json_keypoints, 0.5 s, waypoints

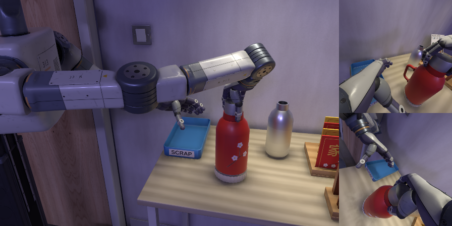R 685 -48 1019, 0 -1 -100, -17 98 -1, 55, tips 13 12 124, 21 82 125, 4 83 126, -12 76 121, -28 78 110. L 572 28 966, 62 -40 -67, -55 -84 -1, 96, tips 15 30 113, 21 -123 113, 4 -123 114, -12 -124 111, -29 -119 90. Base. Camera 466 -886 1430, 2 90 -43, 100 -4 -5
{"right": {"points": [685.5, -46.8, 1138.8, 691.8, -84.9, 1019.1, 678.6, -10.7, 1018.5], "thumb": [12.6, 12.1, 124.1], "index": [21.0, 81.7, 125.3], "middle": [4.2, 83.2, 125.6], "ring": [-12.2, 76.1, 121.4], "little": [-27.5, 77.8, 109.5]}, "left": {"points": [497.8, 76.3, 1046.8, 540.7, -20.6, 966.0, 604.3, 76.4, 966.6], "thumb": [15.1, 29.7, 112.7], "index": [21.4, -122.7, 112.8], "middle": [3.9, -123.1, 114.2], "ring": [-12.2, -123.7, 110.6], "little": [-29.1, -118.9, 90.0]}, "base": [0.0, 0.0, 0.000]}

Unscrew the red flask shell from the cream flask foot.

{"right": {"points": [684.4, -47.1, 1142.6, 689.8, -76.9, 1022.7, 679.2, -17.5, 1022.6], "thumb": [17.9, 57.1, 110.3], "index": [19.5, 55.6, 120.2], "middle": [4.6, 67.6, 122.2], "ring": [-11.2, 70.1, 120.2], "little": [-27.5, 77.7, 109.5]}, "left": {"points": [496.9, 76.4, 1047.0, 539.9, -20.5, 966.3, 603.4, 76.5, 967.0], "thumb": [14.9, 29.7, 112.1], "index": [21.5, -122.8, 112.5], "middle": [3.9, -123.1, 114.1], "ring": [-12.1, -123.7, 110.6], "little": [-29.2, -119.6, 89.2]}}
